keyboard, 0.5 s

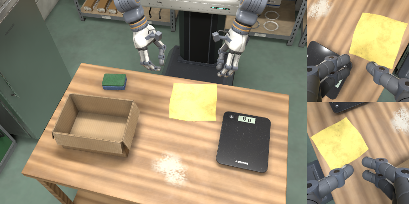R -49 784 726, 34 88 -33, -62 -5 -78, 12, tips 0 -15 142, 12 14 145, -12 14 145. L 166 794 696, -32 91 -26, -16 22 96, 25, tips 0 22 146, 12 -20 147, -12 -20 147. Camera 991, -7 81 58, 100 9 0

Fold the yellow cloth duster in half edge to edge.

R> d23 f62 i5 q16 j9 z14 L> a15 f55 w8 i6 e7 l7
